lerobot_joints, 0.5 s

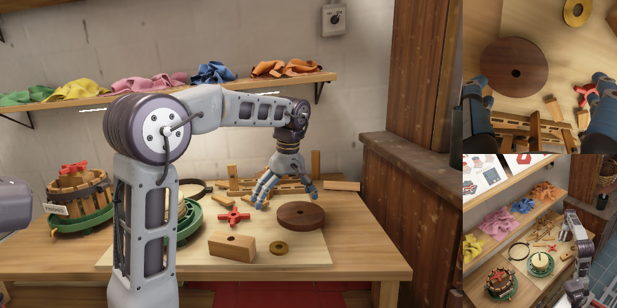R joints 40 6 97 7 77 -153, 647 -273 86, 7 10 -99, -37 93 6, 126, tips 18 -85 140, 18 85 140, -18 85 140, -18 -85 140. Torso joints 14. Base. Camera -54 -240 458, 94 14 -31, 11 -99 -11
{"j1.pos": 40.2, "j2.pos": 6.1, "j3.pos": 97.0, "j4.pos": 7.2, "j5.pos": 77.3, "j6.pos": -153.3, "grip.pos": 100, "thumb_x.pos": 18.4, "thumb_y.pos": -84.6, "thumb_z.pos": 139.8, "index_x.pos": 18.4, "index_y.pos": 84.8, "index_z.pos": 140.0, "middle_x.pos": -18.4, "middle_y.pos": 84.7, "middle_z.pos": 140.3, "ring_x.pos": -18.4, "ring_y.pos": -84.9, "ring_z.pos": 140.1, "t1.pos": 13.6, "forward.pos": 0.0, "left.pos": 0.0, "turn_left.pos": 0.0}

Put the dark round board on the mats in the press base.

{"j1.pos": 40.7, "j2.pos": 11.4, "j3.pos": 93.5, "j4.pos": 0.2, "j5.pos": 74.9, "j6.pos": -151.0, "grip.pos": 100, "thumb_x.pos": 18.5, "thumb_y.pos": -85.3, "thumb_z.pos": 139.5, "index_x.pos": 18.4, "index_y.pos": 85.2, "index_z.pos": 139.5, "middle_x.pos": -18.4, "middle_y.pos": 85.3, "middle_z.pos": 140.4, "ring_x.pos": -18.4, "ring_y.pos": -85.5, "ring_z.pos": 140.0, "t1.pos": 13.6, "forward.pos": 0.0, "left.pos": 0.0, "turn_left.pos": 0.0}
